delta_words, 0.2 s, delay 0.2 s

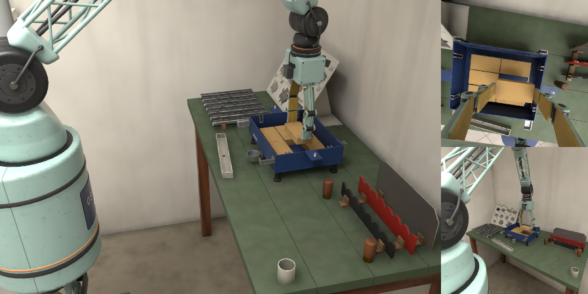R 237 642 1279, -2 100 0, 23 1 -97, 109. Base. Camera 795, -1 49 87, 100 3 0

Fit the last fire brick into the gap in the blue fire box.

R right 4 down 39 away 7 tipaway 2 cw 1 tipright 1 close 9 B500500500
